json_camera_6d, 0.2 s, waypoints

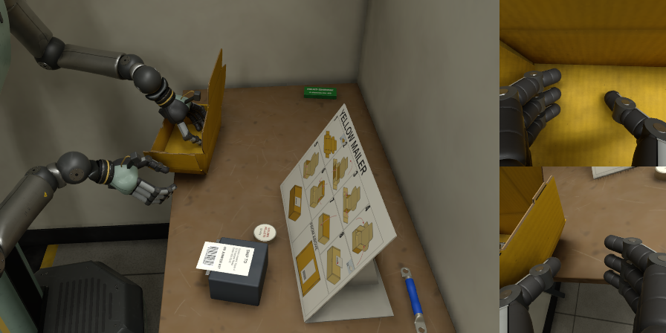R -220 37 1283, 81 14 56, 22 82 -53, 49, tips 0 -35 145, 23 32 147, 0 33 147, -23 32 147. L -151 -104 1511, 57 59 57, -13 75 -64, 49, tips 0 34 145, 23 -32 147, 0 -33 147, -23 -34 147. Base. Camera 942, -2 -75 -66
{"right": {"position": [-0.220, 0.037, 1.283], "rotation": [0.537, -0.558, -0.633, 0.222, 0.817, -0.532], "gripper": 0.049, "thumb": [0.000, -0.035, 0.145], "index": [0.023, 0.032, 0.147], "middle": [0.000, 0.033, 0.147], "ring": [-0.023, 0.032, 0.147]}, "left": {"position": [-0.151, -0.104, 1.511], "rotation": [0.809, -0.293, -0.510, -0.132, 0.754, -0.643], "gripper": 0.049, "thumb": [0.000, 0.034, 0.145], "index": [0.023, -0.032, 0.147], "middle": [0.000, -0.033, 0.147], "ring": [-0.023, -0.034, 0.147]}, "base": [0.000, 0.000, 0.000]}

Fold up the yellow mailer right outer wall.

{"right": {"position": [-0.220, 0.037, 1.283], "rotation": [0.536, -0.558, -0.633, 0.222, 0.817, -0.532], "gripper": 0.050, "thumb": [0.000, -0.035, 0.145], "index": [0.023, 0.032, 0.147], "middle": [0.000, 0.033, 0.147], "ring": [-0.023, 0.032, 0.147]}, "left": {"position": [-0.150, -0.107, 1.515], "rotation": [0.809, -0.295, -0.509, -0.132, 0.752, -0.646], "gripper": 0.021, "thumb": [0.000, 0.021, 0.141], "index": [0.023, -0.026, 0.145], "middle": [0.000, -0.026, 0.145], "ring": [-0.023, -0.026, 0.145]}, "base": [0.000, 0.000, 0.000]}
